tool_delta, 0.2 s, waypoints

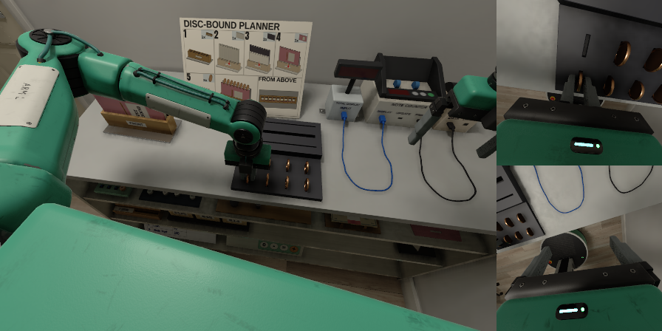R 377 314 270, 0 100 0, 96 0 -27, 110. L -1 532 338, 0 100 1, 99 0 -15, 17. Base. Camera 1326, 0 82 57, 100 0 0

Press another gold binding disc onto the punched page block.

R500500500500500500500 L500500500500500500500 B500500500
